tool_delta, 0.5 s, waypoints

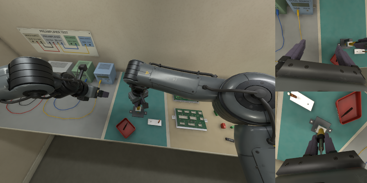R 4 532 291, 0 100 0, -86 0 -52, 24. L -209 430 303, 15 86 48, 95 0 -30, 94. Camera 664, 0 81 58, 100 0 0

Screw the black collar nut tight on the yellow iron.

R501501500500500579515 L500500500
